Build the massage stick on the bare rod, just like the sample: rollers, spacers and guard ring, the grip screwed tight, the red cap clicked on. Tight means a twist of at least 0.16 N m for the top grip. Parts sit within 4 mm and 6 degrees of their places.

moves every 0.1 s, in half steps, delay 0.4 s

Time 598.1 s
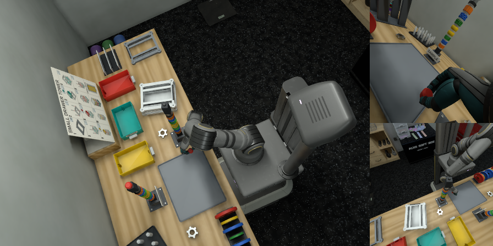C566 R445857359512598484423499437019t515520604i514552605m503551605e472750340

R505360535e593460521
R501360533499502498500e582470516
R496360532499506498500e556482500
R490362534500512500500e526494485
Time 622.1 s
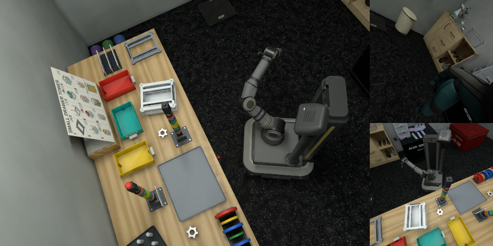C566 R578906519504600497562500579040t513502605i513571605m505537562e524887436

R418612474504442519500t500505500i500495500e550450456
R418608467502440520500t501513499i501487498m500500497
R417606461501440519500t500502500i500499500m501500500
R416604453499440520500t500498500i500506500m500500501
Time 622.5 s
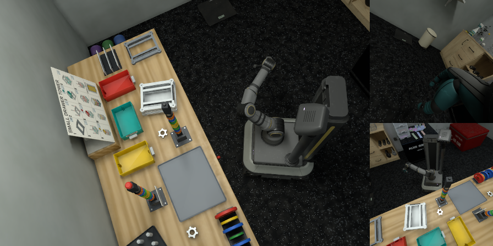C566 R563927518495600501530500595030t513509604i513566605m505537562e522885424

R416602446497442519500e595454524
R417596441495442521500i500504500e581470539
R417590433494442519500e541490549
R419586429492444520500e498510553
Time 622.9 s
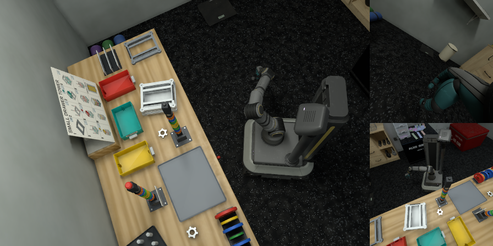C566 R549945513483599499495500600020t513516604i513560605m506536561e532875418

R419584425491446518500e462526553
R421584421488446518500e443540554
R421582418488446518500e436548552
R422580413485448517500
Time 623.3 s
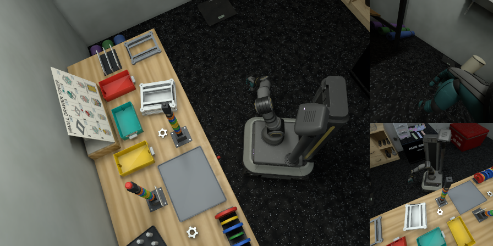C566 R536960504475596490466501594026t513513604i513566605m505537563e546870423

R421580411484450516500
R423578410485450513500
R423576407484450511500
R425574406482452510500
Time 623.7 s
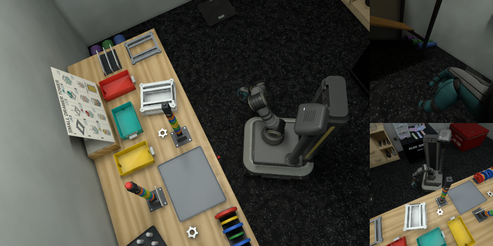C566 R520976489471592475435500576026t513513604i513566605m505537563e538875431

R425574403482452510500
R427574402481454508500
R427574402483456507500
R429574401482456505500e446574496
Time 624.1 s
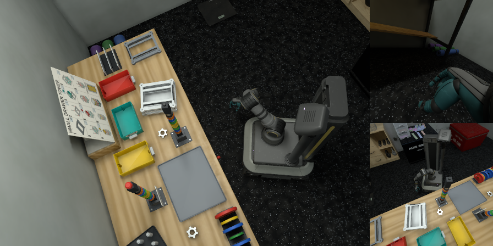C566 R507989473474587459416500554026t513513604i513566605m505537563e529884438

R429574401483458504500e449578489
R430576400482458503500
R432578399482460503500
R436582401484462501500
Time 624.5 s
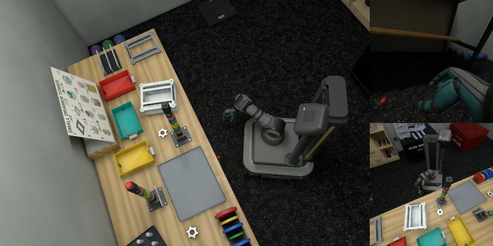C566 R494999456483581444404500529026t513513604i513566605m505537563e520895440

R440586400486466500500
R448592404488470501500
R457600410490474500500
R471606423493480500500
